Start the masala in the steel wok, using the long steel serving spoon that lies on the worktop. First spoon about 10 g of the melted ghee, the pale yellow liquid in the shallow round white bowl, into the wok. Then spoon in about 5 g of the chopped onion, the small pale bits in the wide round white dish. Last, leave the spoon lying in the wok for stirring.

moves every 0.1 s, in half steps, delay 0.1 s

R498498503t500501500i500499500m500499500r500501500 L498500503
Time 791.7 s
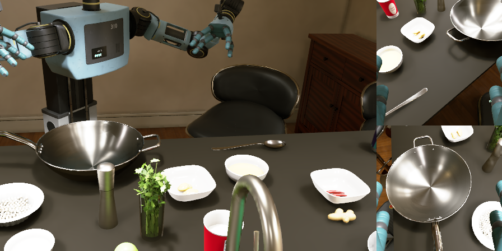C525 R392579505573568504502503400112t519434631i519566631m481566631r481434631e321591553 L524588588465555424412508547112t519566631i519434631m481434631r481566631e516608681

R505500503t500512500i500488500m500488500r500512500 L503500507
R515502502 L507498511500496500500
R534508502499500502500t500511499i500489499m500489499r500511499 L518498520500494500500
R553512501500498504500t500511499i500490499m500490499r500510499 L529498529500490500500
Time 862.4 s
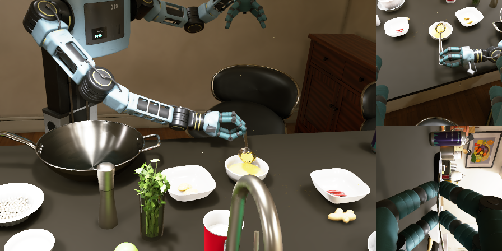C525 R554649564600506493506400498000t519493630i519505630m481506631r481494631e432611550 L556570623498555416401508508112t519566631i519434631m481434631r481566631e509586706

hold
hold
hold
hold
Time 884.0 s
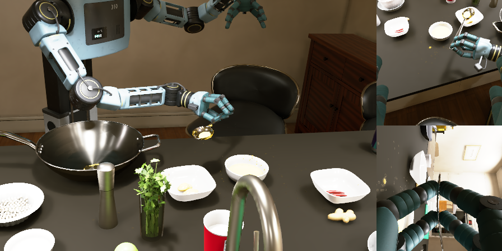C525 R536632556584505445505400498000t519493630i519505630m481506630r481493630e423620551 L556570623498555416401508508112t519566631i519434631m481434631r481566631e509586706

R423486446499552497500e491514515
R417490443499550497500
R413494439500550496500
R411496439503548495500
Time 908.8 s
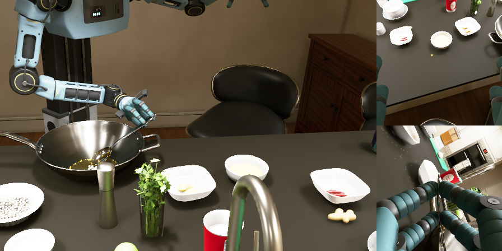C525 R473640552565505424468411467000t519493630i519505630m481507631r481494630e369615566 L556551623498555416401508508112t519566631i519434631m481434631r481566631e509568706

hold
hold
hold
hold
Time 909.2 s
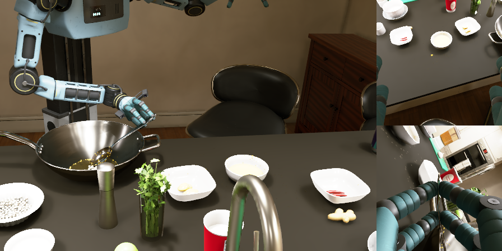C525 R473640552565505424468411467000t519493630i519505630m481507631r481494630e369615566 L556551623498555416401508508112t519566631i519434631m481434631r481566631e509568706

hold
hold
Rm500472482r500528481
Rt500514493i500479487m500478488r500522487
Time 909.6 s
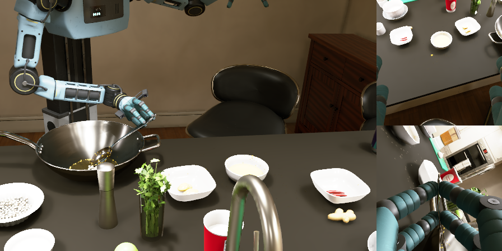C525 R473640552565505424468411467000t519493630i519505630m481507631r481494630e369615566 L556551623498555416401508508112t519566631i519434631m481434631r481566631e509568706

Rt500505498i500492497m500492497r500508497
Rt500499500i500501500m500501500r500499500
Rt500497500i500503500m500503500r500497500
Rt500495499i500504499m500504499r500495499
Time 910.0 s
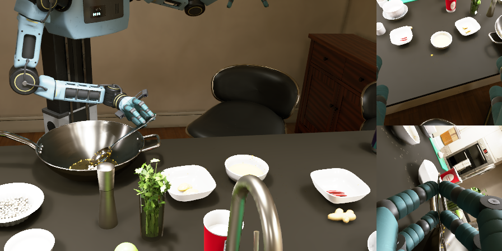C525 R473640552565505424468411466000t519491631i519507631m481509632r481492631e369615566 L556551623498555416401508508112t519566631i519434631m481434631r481566631e509568706

Rt500486500i500515500m500515499r500485500
Rt500489501i500516500m500516499r500487500
Ri500511501m500510500
Ri500504500m500503500r500496500
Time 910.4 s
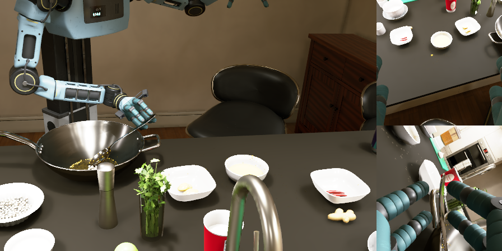C525 R473640552565505424468412466025t519479631i519521631m481522631r481480631e369615566 L556551623498555416401508508112t519566631i519434631m481434631r481566631e509568706

Rt500499500m500499500
Ri500499500
R502496501
R508492507
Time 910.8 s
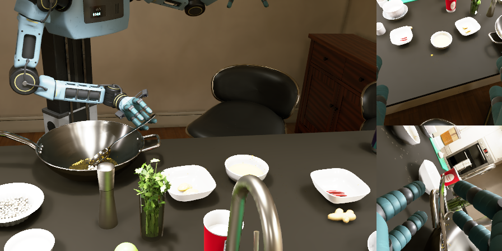C525 R473640552565505424468412466028t519478631i519522631m481523631r481478631e369615566 L556551623498555416401508508112t519566631i519434631m481434631r481566631e509568706

R517486515
R523480523
R533474531
R538470534
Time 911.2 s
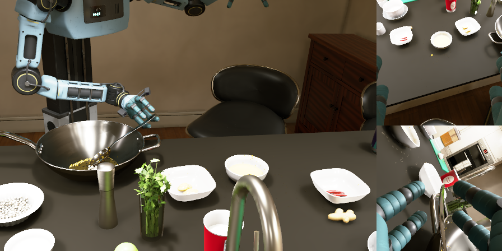C525 R476638555565505424468412466027t519478631i519522631m481522631r481478631e372615569 L556551623498555416401508508112t519566631i519434631m481434631r481566631e509568706

R528476526e540506496
R517484515e540502464
Re542498439
R505490503t500494500i500506500m500506500r500494500e543496444
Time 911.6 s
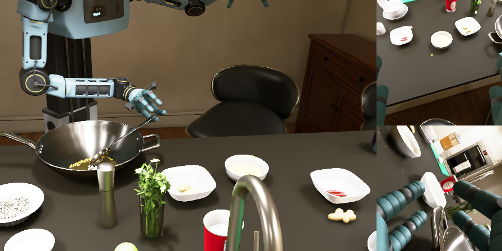C525 R481634559565505424468412466027t519478631i519522631m481522631r481478631e378616566 L556551623498555416401508508112t519566631i519434631m481434631r481566631e509568706

R515474514e543498472
R529452525
R536430533502500501500
R539416533504500505500
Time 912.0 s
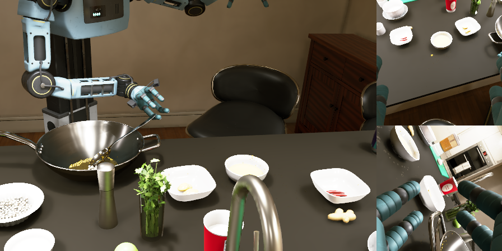C525 R484630561565505424468412466039t519472631i519527631m481528631r481473631e385616563 L556551622498555416401508508112t519566631i519434631m481434631r481566631e509567706

R541412529511500509500
R542416523519500516500
R545424518531500523500
R546436513536500529500e562496551
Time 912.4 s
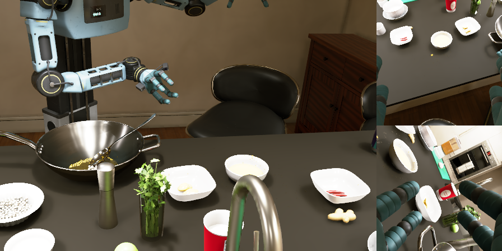C525 R491617566564514424473412460039t519472631i519528631m481528631r481472631e391617569 L556551623498555416401508508112t519566631i519434631m481434631r481566631e509567706

R545448511539498533500
R539462509535498531500
R528472508528498524500
R516482505520500514500
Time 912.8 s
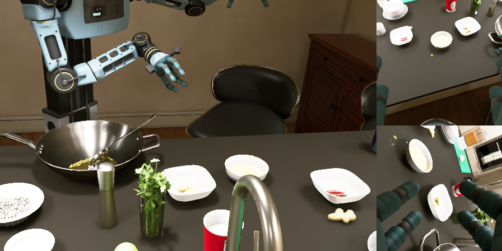C525 R499610567560540430487419443039t519472631i519528631m481528631r481472631e401615577 L556551623498555416401508508112t519566631i519434631m481434631r481566631e509567706

R506488501
R500494500505500503500
hold
hold
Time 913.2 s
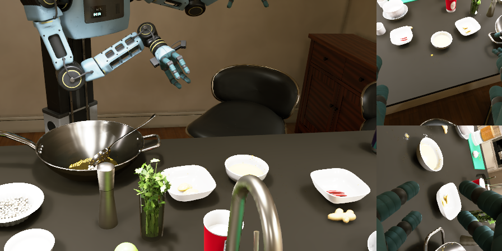C525 R500608568557547433491422438039t519472631i519528631m481528631r481472631e404614579 L556551623498555416401508508112t519566631i519434631m481434631r481566631e509567706

hold
hold
hold
hold
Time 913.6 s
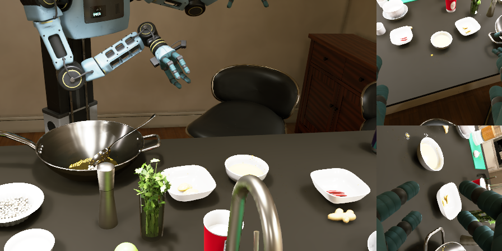C525 R500608568557547433491422437039t519472631i519528631m481528631r481472631e404614579 L556551623498555416401508508112t519566631i519434631m481434631r481566631e509567706

hold
hold
hold
hold
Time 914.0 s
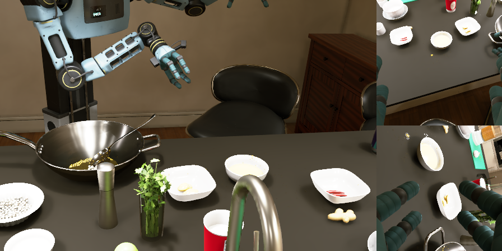C525 R500608568557547433491422437039t519472631i519528631m481528631r481472631e404614579 L556551623498555416401508508112t519566631i519434631m481434631r481566631e509567706

hold
hold
hold
hold
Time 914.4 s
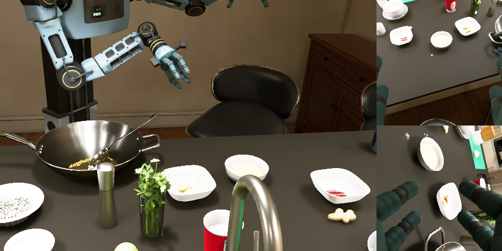C525 R500608568557547433491422437039t519472631i519528631m481528631r481472631e404614579 L556551623498555416401508508112t519566631i519434631m481434631r481566631e509567706

hold
hold
hold
hold
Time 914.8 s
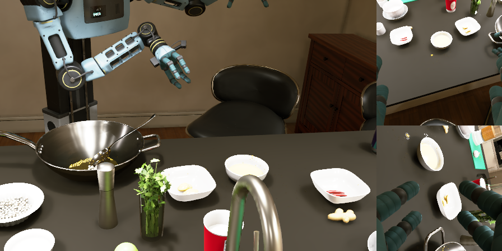C525 R500608568557547433491422437039t519472631i519528631m481528631r481472631e404614579 L556551623498555416401508508112t519566631i519434631m481434631r481566631e509567706

done
